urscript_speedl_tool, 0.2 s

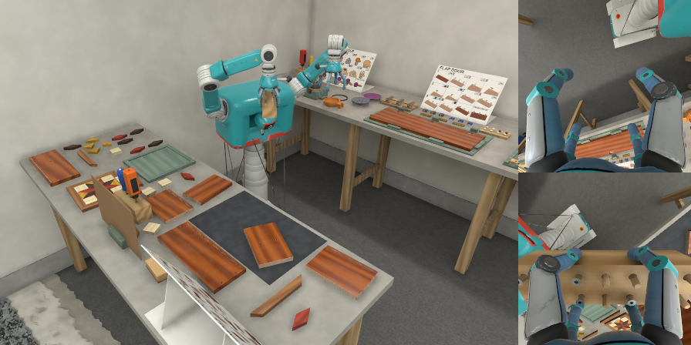R 34 600 1573, 0 100 1, -72 0 -70, 80, tips 0 -50 123, 49 0 123, 0 44 123, -44 0 123. L 359 616 1833, 0 100 -1, -89 1 46, 112, tips 0 63 123, 62 0 123, 0 -63 123, -62 0 123. Base. Camera 967, -1 52 85, 100 2 0

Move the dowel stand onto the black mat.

speedl(in_tool([-0.006, 0.004, -0.003, 0.00, 0.00, 0.00]), a=5) # right
rq_move(123) # right
set_thumb([0.000, -0.001, 0.005]) # right
set_index([0.000, 0.000, 0.000]) # right
set_middle([0.000, -0.005, 0.000]) # right
set_ring([0.000, 0.000, 0.000]) # right
speedl(in_tool([0.000, 0.000, 0.000, 0.00, 0.00, 0.00]), a=5) # left
rq_move(27) # left
set_thumb([0.000, 0.000, 0.000]) # left
set_index([0.000, 0.000, 0.000]) # left
set_middle([0.000, 0.000, 0.000]) # left
set_ring([0.000, 0.000, 0.000]) # left
set_base([0.118, 0.010, -0.38])
